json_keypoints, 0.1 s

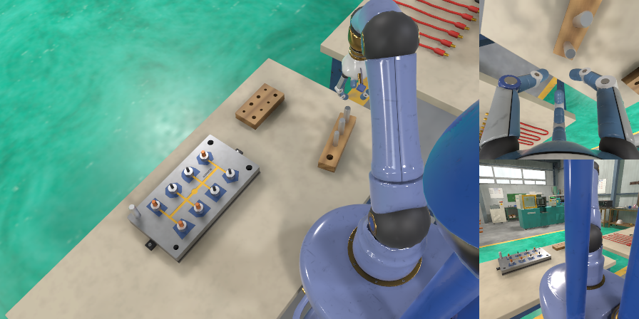R 370 -372 963, 0 0 -100, 100 9 0, 39, tips 0 -28 147, 24 14 146, -23 14 147. Base. Camera -5 428 1965, 41 -36 -84, -76 -64 -10
{"arm": {"points": [370.3, -372.7, 1083.3, 340.6, -375.2, 963.3, 399.1, -369.8, 963.2], "thumb": [0.0, -27.6, 146.5], "index": [23.7, 13.7, 146.4], "middle": [-23.5, 13.6, 146.5]}, "base": [0.0, 0.0, 0.000]}

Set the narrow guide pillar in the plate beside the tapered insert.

{"arm": {"points": [364.6, -349.2, 1089.4, 335.2, -353.0, 969.5, 393.2, -345.0, 969.3], "thumb": [0.0, -26.9, 146.5], "index": [23.6, 13.7, 146.4], "middle": [-23.3, 13.9, 146.5]}}
